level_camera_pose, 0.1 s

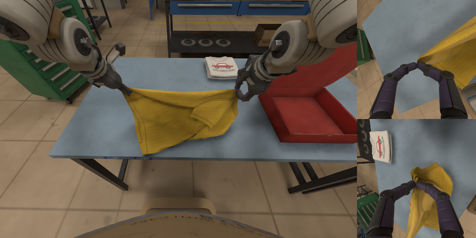R 201 300 356, 1 85 53, 10 52 -85, 0, tips 0 -10 144, 0 6 143. L -190 297 361, 0 85 53, 82 30 -48, 0, tips 0 10 144, 0 -6 143. Base. Head 0 52. Camera 485, 0 79 61, 100 0 0
R550575339501585553510552415000t500500500i500500500 L453574340500585553582530452000t500500500i500500500 B500500500 E500500

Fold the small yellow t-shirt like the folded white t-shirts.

R550580344500585553509553416000t500520489i500473484 L453579345500584554582531452000t500481490i500526484
